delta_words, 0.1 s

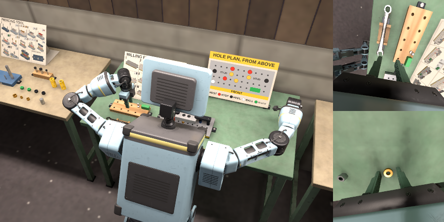R 656 1455 1195, 1 100 0, 33 0 94, 42. L -267 1301 1287, 0 100 0, 34 0 94, 36. Base. Camera 1468, -3 73 68, 100 4 0

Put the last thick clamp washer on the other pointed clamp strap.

R right 0 close 40 B500500500
